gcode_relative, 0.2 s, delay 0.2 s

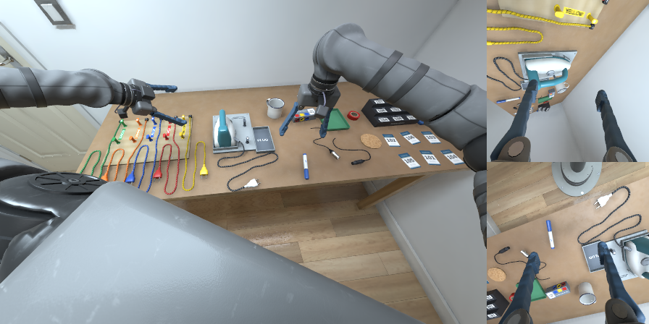R 533 0 1008, 0 0 -100, -34 94 0, 124. L 471 470 1017, 73 -24 -64, 64 58 50, 124. Camera 85 28 1415, 51 22 -83, 40 -92 0

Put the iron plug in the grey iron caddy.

T2 G91 G1 X-12.8 Y-5.9 Z-4.7 A-2.4 B2.4 C0.6 S124.0
